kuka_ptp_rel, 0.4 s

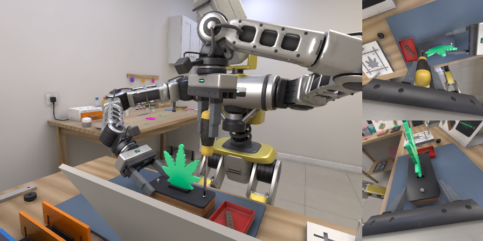R joints 74 49 -94 98 -42 42 -78, 433 -53 45, -4 87 -50, 100 5 0, 76. L joints 104 26 -83 95 104 -102 -135, 426 76 212, 1 0 -100, -43 -90 0, 29. Torso joints 294. Base. Camera 839 275 314, -82 -54 -18, -55 83 3

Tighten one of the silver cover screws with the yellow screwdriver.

R: PTP_REL {A1 0.03, A2 0.05, A3 -0.02, A4 0.10, A5 -0.03, A6 -0.05, A7 0.03}
R: GRIP(65.5)
L: PTP_REL {A1 0.56, A2 -0.07, A3 0.56, A4 -0.62, A5 0.65, A6 -0.46, A7 1.43}
L: GRIP(19.1)
